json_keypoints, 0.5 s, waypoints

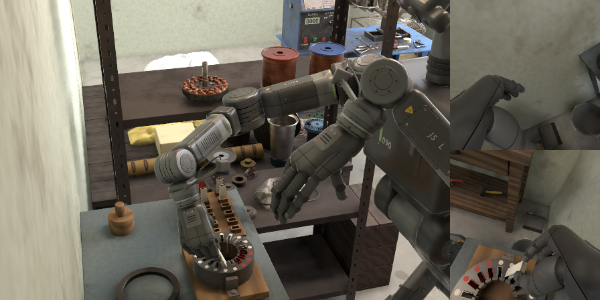R 487 -45 115, -39 -10 -92, 22 95 -20, 4, tips 15 34 124, 15 61 125, 7 44 66, -10 41 59, -21 41 54. L 424 240 431, 0 0 -100, -100 0 0, 96, tips 15 12 123, 21 -106 124, 4 -106 125, -13 -107 122, -28 -104 102. Camera 806 901 964, -29 -81 -50, -94 34 0
{"right": {"points": [533.7, -32.1, 225.1, 484.5, -55.8, 117.6, 489.8, -33.2, 112.8], "thumb": [15.3, 33.6, 123.8], "index": [15.5, 61.1, 125.0], "middle": [6.8, 43.6, 66.2], "ring": [-9.6, 41.1, 58.7], "little": [-21.1, 40.8, 53.6]}, "left": {"points": [424.2, 240.0, 551.2, 366.0, 240.0, 431.3, 482.0, 240.1, 431.1], "thumb": [15.1, 12.0, 123.1], "index": [21.1, -105.7, 124.2], "middle": [4.0, -106.2, 125.3], "ring": [-12.5, -106.9, 121.6], "little": [-28.1, -104.4, 102.2]}}

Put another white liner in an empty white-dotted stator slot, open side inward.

{"right": {"points": [489.1, -45.6, 230.4, 471.3, -58.0, 112.0, 477.1, -38.9, 110.8], "thumb": [16.0, 42.8, 121.1], "index": [16.4, 52.1, 122.1], "middle": [6.8, 44.7, 62.7], "ring": [-10.1, 42.7, 56.0], "little": [-21.7, 42.3, 50.5]}, "left": {"points": [424.0, 239.9, 551.3, 365.9, 239.9, 431.4, 481.9, 240.0, 431.2]}}
